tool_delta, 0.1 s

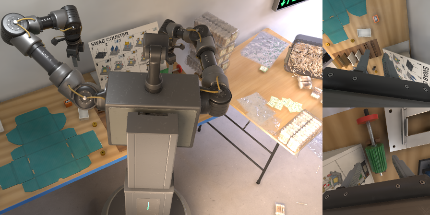R 108 1465 1526, 0 100 0, 50 0 -87, 76. L -344 1245 1308, 0 100 0, 4 0 100, 32. Base. Camera 1557, 4 77 64, 100 -5 0

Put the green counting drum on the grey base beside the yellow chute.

R500500510500500500500 L500500500 B500500500
